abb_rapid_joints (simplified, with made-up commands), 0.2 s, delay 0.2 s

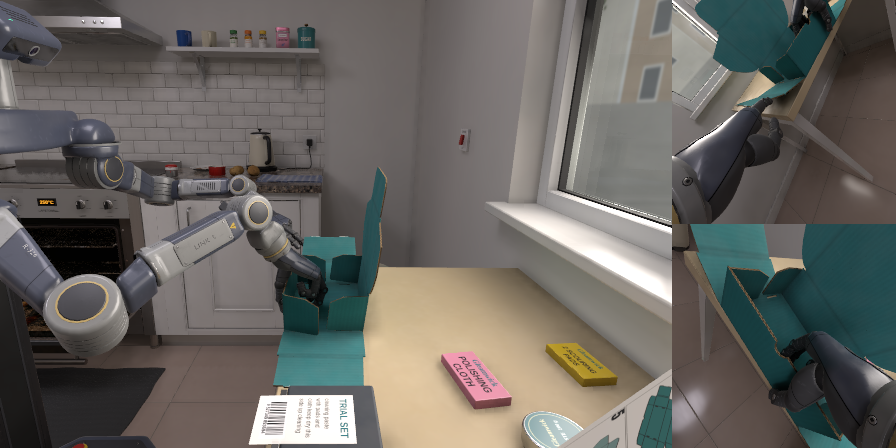R joints 17 64 -61 74 44 -76 20, 605 -37 839, -6 -3 -100, 91 41 -7, 43, tips 15 16 124, 23 71 125, 6 78 125, -10 41 65, -22 39 58. L joints 77 69 -86 92 92 -49 -39, 530 303 836, 23 -8 -97, -73 65 -22, 50, tips 27 -83 87, 27 -144 97, 3 -152 103, -10 -37 59, -21 -38 54. Torso joints 475. Base. Camera 662 -822 1231, 3 96 -26, 100 -3 1
T_ROB_R: MoveAbsJ [16.6,64.0,-60.9,73.6,43.8,-76.0,20.2], v10, fine, tool0;
T_ROB_R: g_MoveTo 43.3;
T_ROB_R: Set_thumb [15.1,16.2,124.3];
T_ROB_R: Set_index [23.2,70.6,125.4];
T_ROB_R: Set_middle [5.9,78.4,124.9];
T_ROB_R: Set_ring [-9.6,40.5,65.1];
T_ROB_R: Set_little [-21.5,39.1,58.1];
T_ROB_L: MoveAbsJ [77.4,68.7,-86.0,91.7,92.5,-49.2,-38.5], v10, fine, tool0;
T_ROB_L: g_MoveTo 49.6;
T_ROB_L: Set_thumb [26.6,-83.4,87.2];
T_ROB_L: Set_index [26.6,-143.5,96.7];
T_ROB_L: Set_middle [3.0,-152.4,103.2];
T_ROB_L: Set_ring [-9.5,-37.4,59.1];
T_ROB_L: Set_little [-21.0,-38.2,54.1];
Set_torso [475.1];
Set_base [0.0,0.0,0.0];

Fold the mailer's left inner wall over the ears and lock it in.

T_ROB_R: MoveAbsJ [16.4,63.9,-61.1,73.0,44.3,-76.3,19.9], v20, fine, tool0;
T_ROB_R: g_MoveTo 44.2;
T_ROB_R: Set_thumb [15.0,16.6,124.3];
T_ROB_R: Set_index [23.4,71.1,125.7];
T_ROB_R: Set_middle [6.1,79.4,125.6];
T_ROB_R: Set_ring [-9.6,40.6,64.4];
T_ROB_R: Set_little [-21.3,39.1,58.1];
T_ROB_L: MoveAbsJ [69.5,74.4,-80.5,85.4,97.9,-57.1,-47.7], v200, fine, tool0;
T_ROB_L: g_MoveTo 52.3;
T_ROB_L: Set_thumb [26.7,-83.5,88.0];
T_ROB_L: Set_index [26.5,-142.9,97.2];
T_ROB_L: Set_middle [6.9,-156.7,97.6];
T_ROB_L: Set_ring [-10.5,-37.9,59.3];
T_ROB_L: Set_little [-20.5,-38.2,54.3];
Set_base [0.0,0.1,0.0];
